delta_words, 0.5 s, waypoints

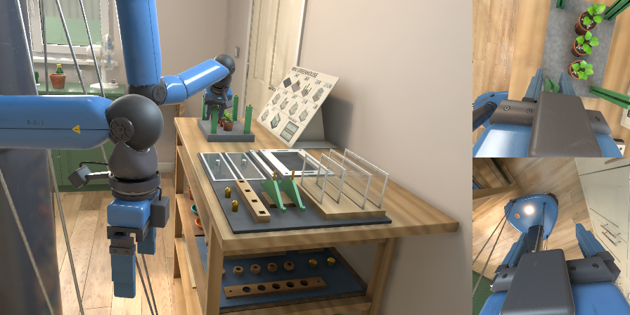R -125 348 466, 0 100 0, -5 0 -100, 94. L -60 301 1316, -12 86 49, 97 0 24, 34. Base. Camera 393, 3 33 94, 100 -8 0

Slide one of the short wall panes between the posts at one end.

R right 0 L right 4 up 77 near 17 cw 1 B500500500
